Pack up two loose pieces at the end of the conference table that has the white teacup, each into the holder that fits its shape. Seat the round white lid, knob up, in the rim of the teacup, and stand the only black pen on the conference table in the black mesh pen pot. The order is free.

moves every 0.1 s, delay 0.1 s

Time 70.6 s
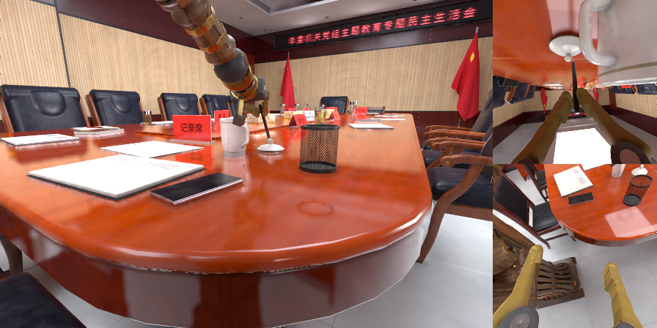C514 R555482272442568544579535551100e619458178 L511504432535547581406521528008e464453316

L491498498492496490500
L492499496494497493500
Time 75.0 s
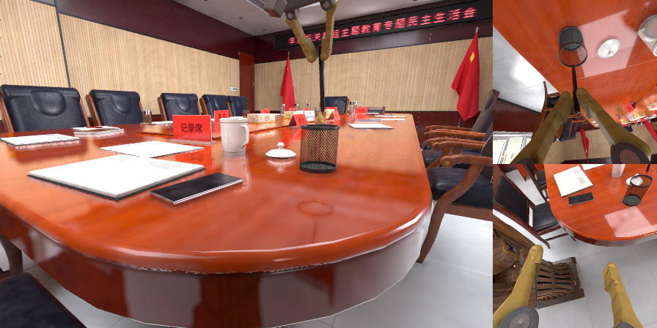C514 R555482272442568544579535551100e619458178 L536477377537582543419505559008e473420286

L499519498
L499532498
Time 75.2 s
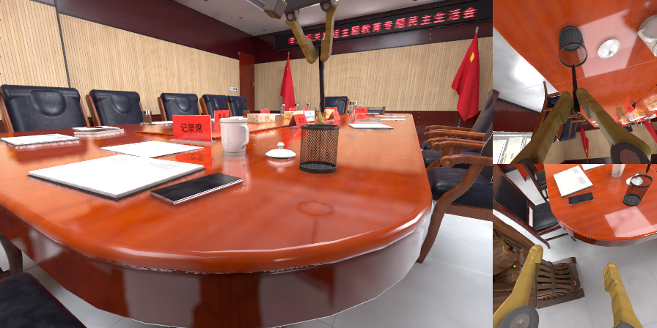C514 R555482272442568544579535551100e619458178 L536479377537582543419505559008e473420286

L498539499501500501500
L498543500
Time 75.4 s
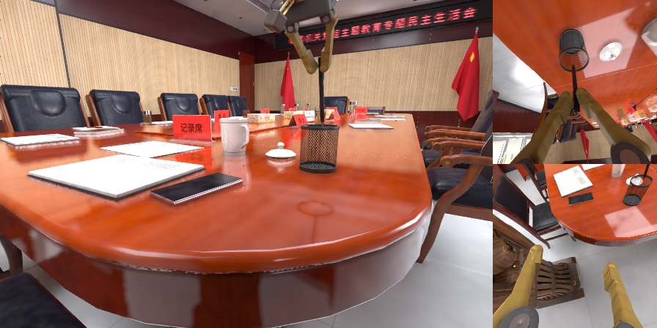C514 R555482272442568544579535551100e619458178 L536484377537582543419505559008e474421287

L499543500
L501538501500500500500
